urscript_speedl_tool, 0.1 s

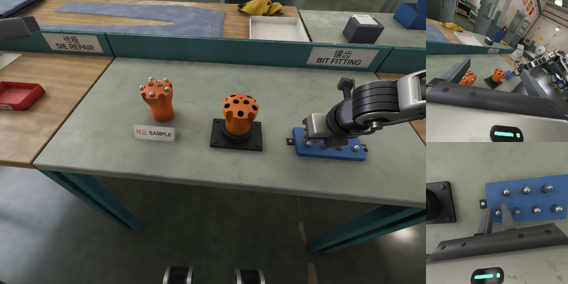R 263 403 323, -1 92 39, 100 0 2, 20. L -279 120 307, 84 7 53, 53 -27 -80, 110. Base. Camera 450, 0 79 61, 100 0 0

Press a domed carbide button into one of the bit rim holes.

speedl(in_tool([-0.006, 0.000, 0.010, 0.00, 0.00, 0.00]), a=5) # right
rq_move(209) # right
speedl(in_tool([0.000, 0.000, 0.000, 0.00, 0.00, 0.00]), a=5) # left
rq_move(0) # left
set_base([0.000, 0.000, 0.00])
